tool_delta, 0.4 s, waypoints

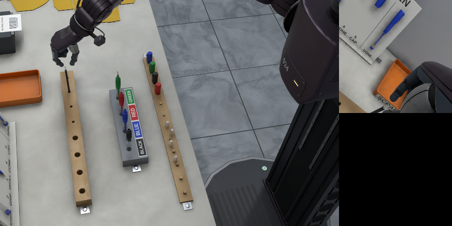R -221 988 906, 0 100 0, -98 0 -22, 7, tips 13 25 105, 13 53 105, 6 37 62, -9 34 55, -18 33 50. Base. Camera 1146, 5 80 60, 100 -6 0

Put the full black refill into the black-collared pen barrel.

R497506518499500500501t500500500i500500500m500500499l500500500 B500500500
